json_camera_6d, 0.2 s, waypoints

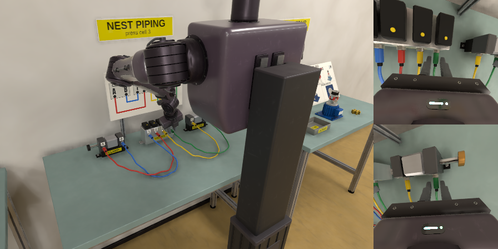R 123 -30 1453, -40 72 57, 82 0 58, 22. L -78 29 1338, -1 59 80, 82 -46 34, 22. Base. Camera 702, 1 -89 -46
{"right": {"position": [0.123, -0.030, 1.453], "rotation": [-0.413, -0.697, 0.586, 0.816, 0.002, 0.578], "gripper": 0.022}, "left": {"position": [-0.078, 0.029, 1.338], "rotation": [-0.570, -0.663, 0.485, 0.822, -0.456, 0.342], "gripper": 0.022}, "base": [0.000, 0.000, 0.000]}

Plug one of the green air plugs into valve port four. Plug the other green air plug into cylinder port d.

{"right": {"position": [0.127, -0.042, 1.445], "rotation": [-0.413, -0.698, 0.584, 0.817, -0.001, 0.577], "gripper": 0.022}, "left": {"position": [-0.078, 0.017, 1.328], "rotation": [-0.569, -0.666, 0.483, 0.822, -0.454, 0.343], "gripper": 0.022}, "base": [0.000, 0.000, 0.000]}
